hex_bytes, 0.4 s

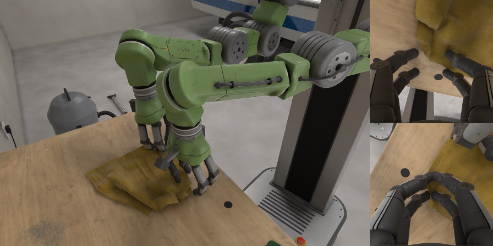R -75 446 532, 13 99 -5, -33 0 -94, 0, tips 18 -2 147, 18 7 148, -18 6 147, -18 -8 147. L 4 466 428, 5 100 6, -74 0 67, 40, tips 18 28 147, 18 -28 147, -18 -28 147, -18 28 146. Camera 1364, -1 58 82, 100 3 0

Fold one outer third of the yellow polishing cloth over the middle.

800800800800800800FFF8008008008008008008008008008008008007FA805832800800800C3A8007BA7EC8008607E88008547ED8007AF7ED
